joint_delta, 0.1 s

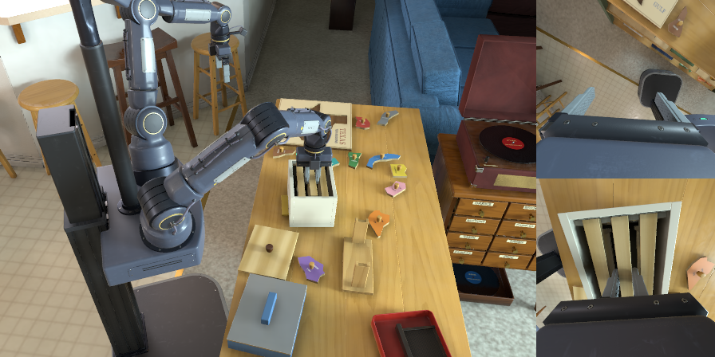R joints -11 55 13 75 -35 63 -34, 551 -48 127, 0 -1 -100, 95 -30 0, 21. L joints 22 9 -7 89 -17 74 -25, 381 461 294, 0 0 -100, 0 -100 0, 110. Torso joints 549. Base. Camera 49 -1127 1145, 23 72 -65, 95 -31 0

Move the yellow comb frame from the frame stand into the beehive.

R511492508511505483495479 B500500500
